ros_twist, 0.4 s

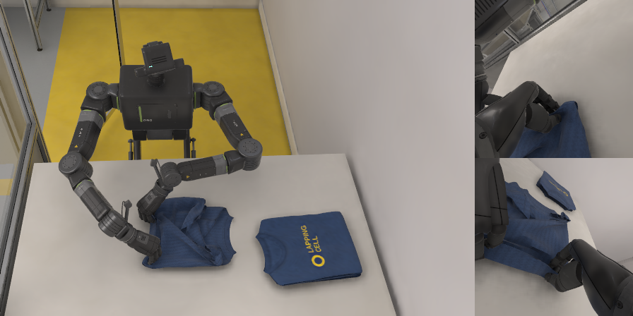R 657 -22 823, 3 9 -100, 24 97 9, 5, tips 17 31 125, 21 52 126, 4 51 125, -13 49 123, -28 49 110. L 485 -36 820, -3 6 -100, -48 88 7, 3, tips 14 -34 124, 22 -52 126, 3 -52 126, -13 -50 122, -27 -49 109. Base. Camera 1600 71 2465, -64 12 -76, 9 99 8

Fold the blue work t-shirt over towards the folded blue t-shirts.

right_twist: {linear: {x: -0.001, y: 0.013, z: 0.030}, angular: {x: 0.03, y: 0.01, z: -0.02}}
right_gripper: {position: 0.000}
right_thumb: {thumb_x: 0.000, thumb_y: 0.000, thumb_z: 0.000}
right_index: {index_x: 0.000, index_y: 0.000, index_z: 0.000}
right_middle: {middle_x: 0.000, middle_y: 0.000, middle_z: 0.000}
right_ring: {ring_x: 0.000, ring_y: 0.000, ring_z: 0.000}
right_little: {little_x: 0.000, little_y: 0.000, little_z: 0.000}
left_twist: {linear: {x: 0.005, y: 0.014, z: 0.030}, angular: {x: -0.02, y: -0.02, z: 0.02}}
left_gripper: {position: 0.000}
left_thumb: {thumb_x: 0.000, thumb_y: 0.000, thumb_z: 0.000}
left_index: {index_x: 0.000, index_y: 0.000, index_z: 0.000}
left_middle: {middle_x: 0.000, middle_y: 0.000, middle_z: 0.000}
left_ring: {ring_x: 0.000, ring_y: 0.000, ring_z: 0.000}
left_little: {little_x: 0.000, little_y: 0.000, little_z: 0.000}
cmd_vel: {linear: {x: 0.000, y: 0.000}, angular: {z: 0.000}}
